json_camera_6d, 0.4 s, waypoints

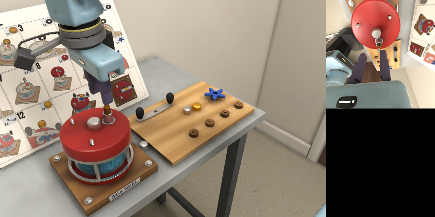R -118 -37 490, 5 78 63, -65 -45 61, 32. Camera 449, -1 -80 -59
{"arm": {"position": [-0.118, -0.037, 0.490], "rotation": [-0.757, 0.437, -0.486, -0.652, -0.450, 0.611], "gripper": 0.032}}

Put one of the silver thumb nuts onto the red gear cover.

{"arm": {"position": [-0.086, -0.049, 0.498], "rotation": [-0.058, 0.681, -0.730, -0.998, -0.027, 0.054], "gripper": 0.032}}
